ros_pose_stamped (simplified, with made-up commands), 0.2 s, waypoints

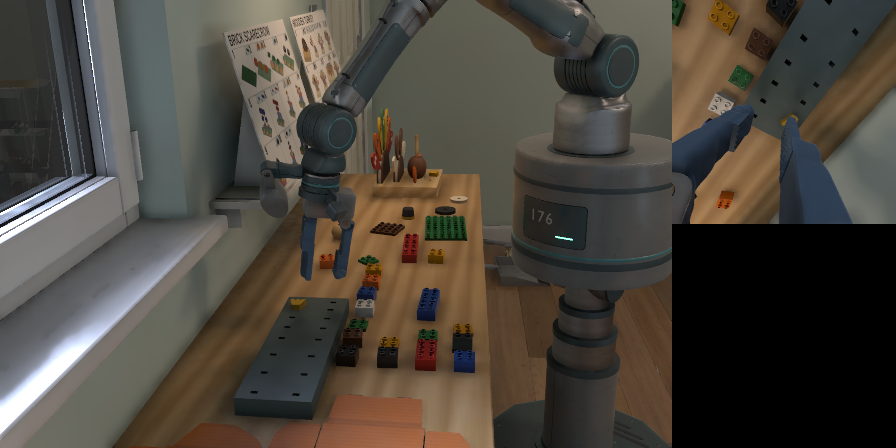R 692 -137 99, 12 -9 -99, 82 -55 15, 39. Base. Camera 1433 776 569, -63 -71 -31, -74 67 -4
pose: {position: {x: 0.6915, y: -0.1375, z: 0.0990}, orientation: {x: 0.879, y: 0.471, z: 0.034, w: 0.068}}
gripper: {position: 0.0386}
base: {forward: 0.0000, left: 0.0000, turn_left: 0.000}

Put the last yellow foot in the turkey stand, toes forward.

pose: {position: {x: 0.7101, y: -0.1719, z: 0.0778}, orientation: {x: 0.884, y: 0.461, z: 0.038, w: 0.068}}
base: {forward: 0.0003, left: 0.0003, turn_left: 0.000}
